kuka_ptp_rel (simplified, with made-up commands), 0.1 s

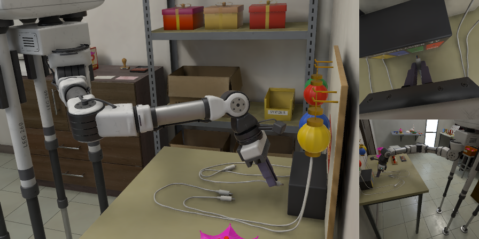R joints 42 85 -86 85 -108 71 -150, 914 24 853, 42 11 -90, 24 -97 0, 11. Torso joints 585. Base. Camera 1207 -815 1341, -53 78 -34, 84 55 -5

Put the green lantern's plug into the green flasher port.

PTP_REL {A1 0.17, A2 -0.50, A3 0.18, A4 0.47, A5 -1.32, A6 -0.62, A7 0.94}
GRIP(0.3)
